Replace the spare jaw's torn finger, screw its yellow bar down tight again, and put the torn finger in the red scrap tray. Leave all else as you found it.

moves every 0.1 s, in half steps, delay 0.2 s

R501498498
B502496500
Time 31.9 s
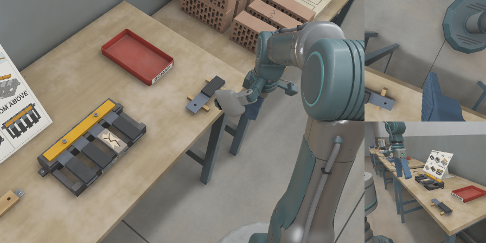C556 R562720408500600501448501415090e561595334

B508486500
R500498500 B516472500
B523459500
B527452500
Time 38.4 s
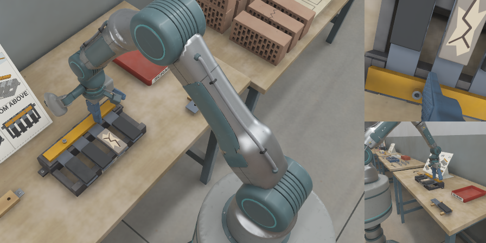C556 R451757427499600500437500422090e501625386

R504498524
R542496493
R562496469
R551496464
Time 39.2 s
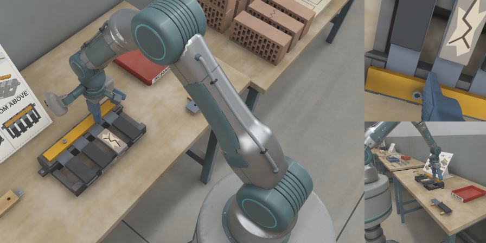C556 R451757427499600500437499422090e503623385

R504498524
R542496493
R562494469
R551496464
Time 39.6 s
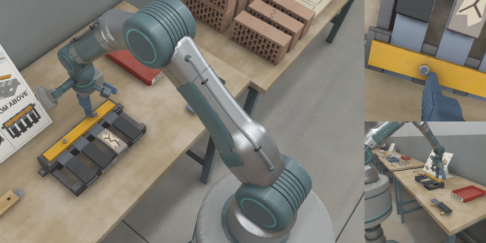C556 R444758432499600500437499422090e500627388

R513496478
R471498508
R448500530
R468500535
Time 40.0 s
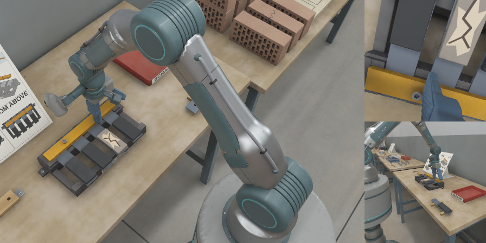C556 R451757427499600500437500422090e502624385

R504496524
R542494493
R562494469
R551496464
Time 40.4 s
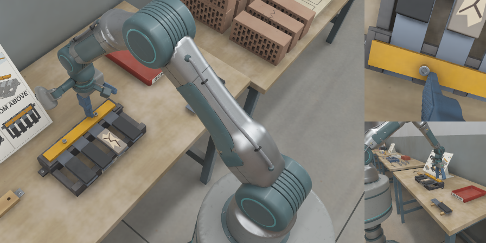C556 R444758432500600500437500422090e499628388

R513496478
R469498508
R448500530
R468500535
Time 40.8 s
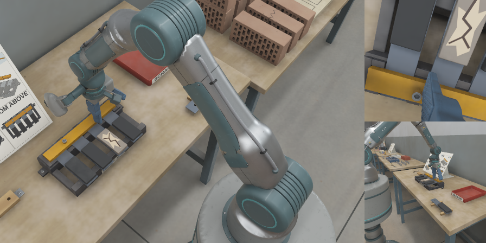C556 R451757427499600500437500422090e502624385

R504496524
R542494493
R562494469
R551496464
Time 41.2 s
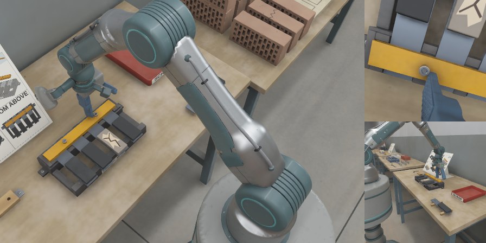C556 R444758432500600500437500422090e500627388

R513496478
R469498508
R448500532
R467500533
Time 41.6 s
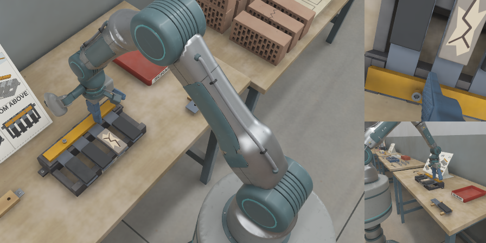C556 R450757427499600500437500422090e501625386

R499498521
R522496498
R533494483
R541496477
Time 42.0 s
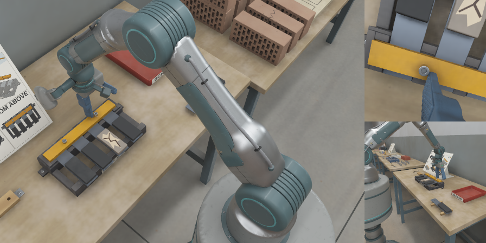C556 R444758432500600500437500422090e500628388

R539496475
R524498479
R503498487
R471498510
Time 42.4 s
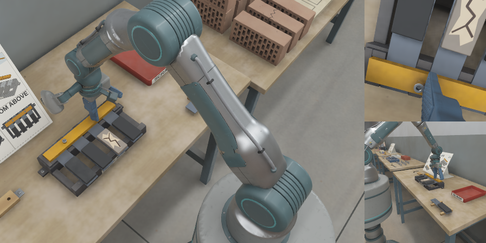C556 R450758428499600500437500422090e502624386

R454498531
R469500533
R499498521
R522496498
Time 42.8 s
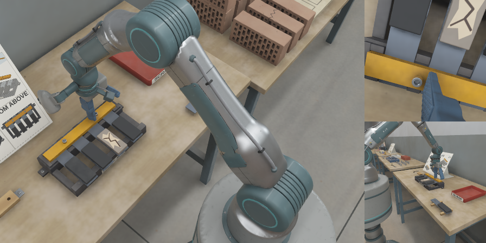C556 R445758430500600500437500422090e499627387

R533494483
R541494475
R537496476
R522496480
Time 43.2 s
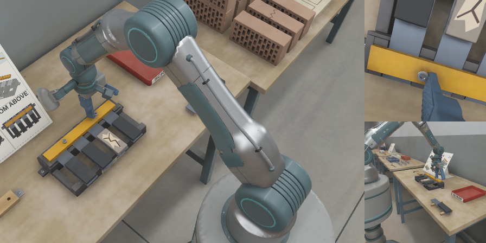C556 R447758430499600500437500422090e501626387

R501498487
R473498509
R456500530
R469498533
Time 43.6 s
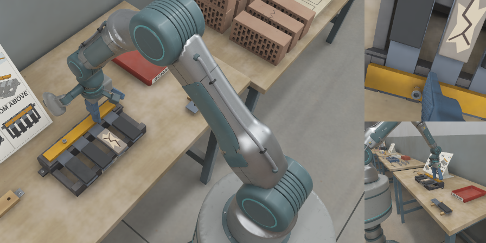C556 R450758427500600500437500422090e502624385

R497498521
R520496499
R533496483
R541496475
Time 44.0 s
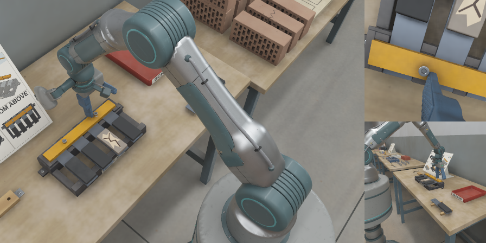C556 R444758433500600500437500422090e499629388

R539496475
R524498479
R504498484
R495498489
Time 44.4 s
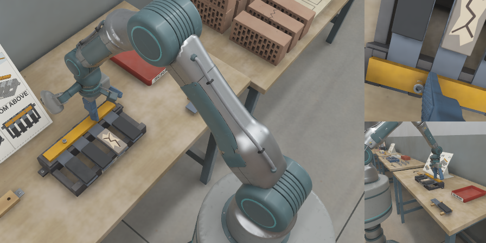C556 R450758428500600500437500422090e502624386

hold
hold
hold
R497484495
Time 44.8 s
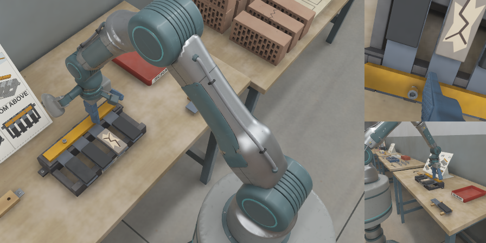C556 R450758426500600500437500422090e502624385

R486472487
R461474469
R437488450
R417498435
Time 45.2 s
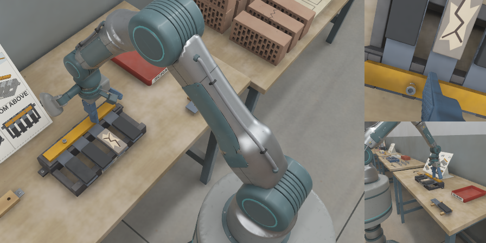C556 R448754425500600500437500422090e501623382

R409498431
R419498436
R437504448
R463514470
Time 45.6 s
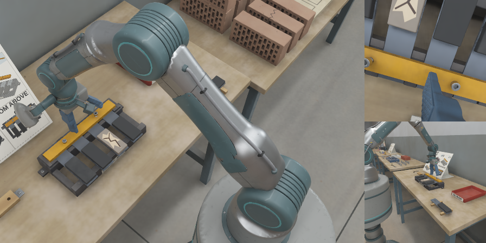C556 R430754412501600500437501422090e492627375

R487522489
R506516507
R520506513
R542498495
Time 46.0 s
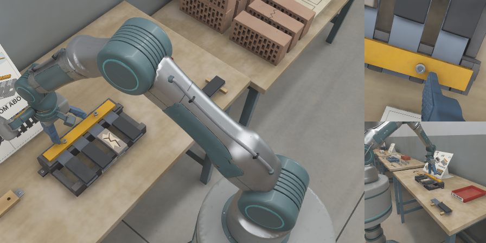C556 R423757406501600500437500422090e488631374

R559496472
R549496465
R520496474
R475496507
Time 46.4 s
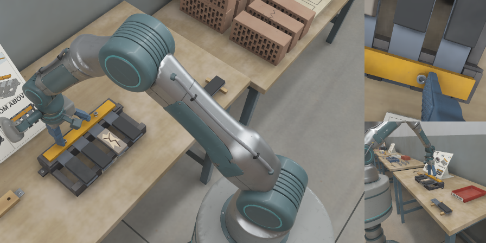C556 R428758404497600500437499422090e491626373

R448500532
R469502539
R507498525
R542494493
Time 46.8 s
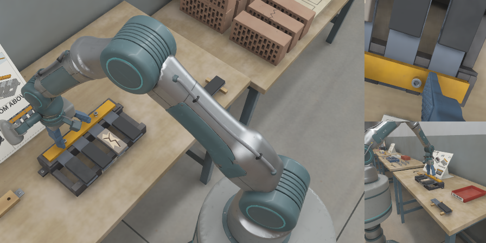C556 R424758406500600500437500422090e489631374

R563494471
R549494466
R513496480
R469498508
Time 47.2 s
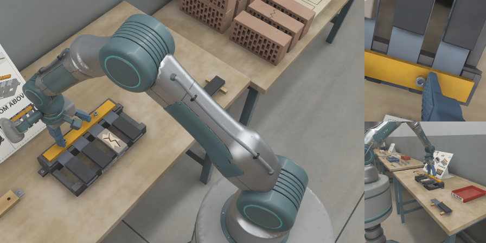C556 R428758404498600500437499422090e491626373

R450500530
R470498537
R507496525
R542496495
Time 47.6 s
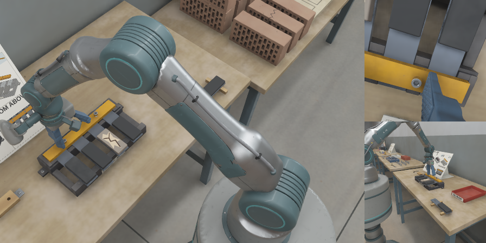C556 R424758406500600500437500422090e489630374

R561496472
R549496466
R515496478
R471498508
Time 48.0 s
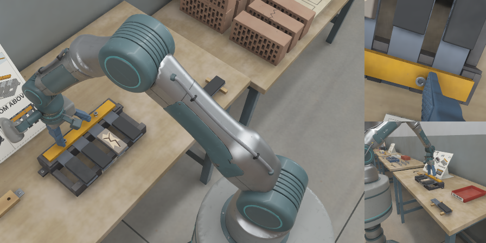C556 R428758404499600500437499422090e491627373

R448502532
R469500539
R507496525
R544494493
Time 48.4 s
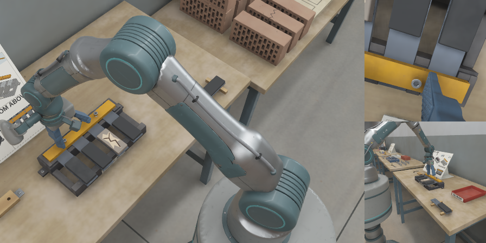C556 R424758406500600500437500422090e488631374

R563494471
R549496466
R513496478
R471498508
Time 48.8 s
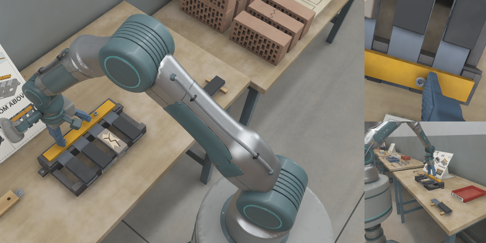C556 R430758403499600500437499422090e492626372

R450500530
R470500537
R507496525
R542494495
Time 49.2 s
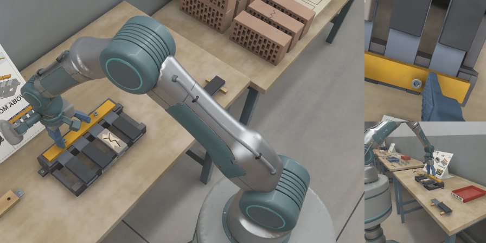C556 R425758405500600500437500422090e489629373

R563494471
R549496466
R513498478
R470498510
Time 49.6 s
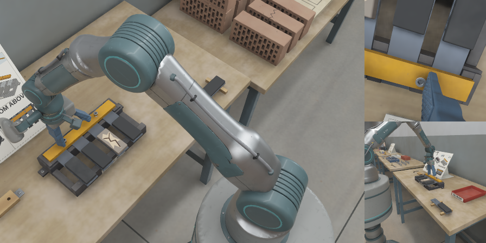C556 R428758404499600500437499422090e491627373

R448500532
R468498535
R499498521
R522496498
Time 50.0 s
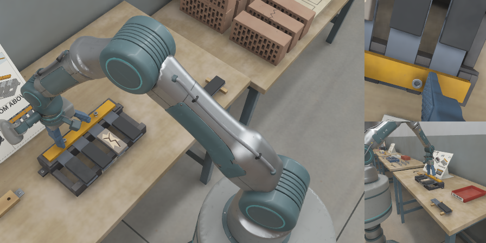C556 R425758405500600500437500422090e489629374

R533496485
R541496477
R540496477
R524498479
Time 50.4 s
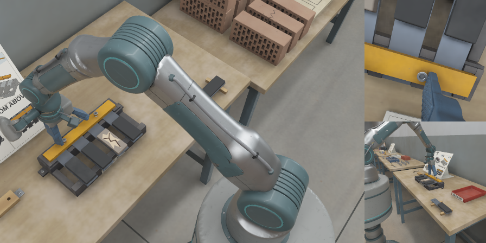C556 R427758405499600500437499422090e491627373

R503498487
R474498511
R457498532
R472498534
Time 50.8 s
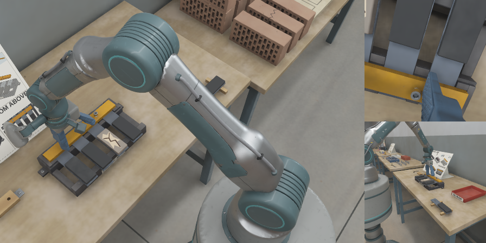C556 R430758402500600500437500422090e491626372

R499498521
R521496501
R531496486
R541496477
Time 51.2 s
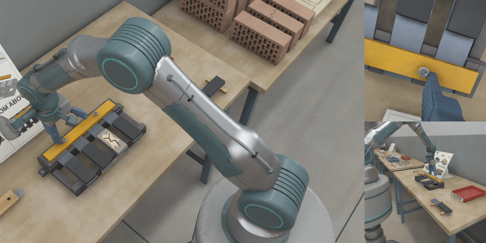C556 R424758407500600500437500422090e489630374

R541496477
R524498479
R503498487
R472498511
